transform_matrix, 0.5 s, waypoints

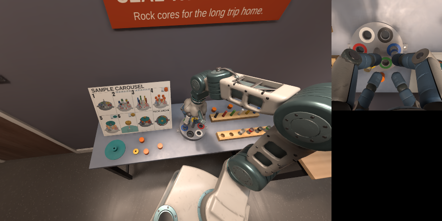R 368 258 144, 1 0 -100, 13 99 0, 33, tips 0 -26 158, 26 0 157, 0 26 158, -26 0 158. Base. Head 31 55. Camera 2 200 714, 49 29 -82, 51 -86 0
matrix: -0.992 0.127 0.008 0.368 0.127 0.992 0.001 0.258 -0.007 0.002 -1.000 0.144; gripper: 0.033; thumb: 0.000 -0.026 0.158; index: 0.026 0.000 0.157; middle: 0.000 0.026 0.158; ring: -0.026 0.000 0.158
base: 0.000 0.000 0.000
head: 0.537 0.963

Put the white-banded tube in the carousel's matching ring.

matrix: -0.992 0.128 0.004 0.413 0.128 0.992 -0.004 0.161 -0.005 -0.003 -1.000 0.187; gripper: 0.032
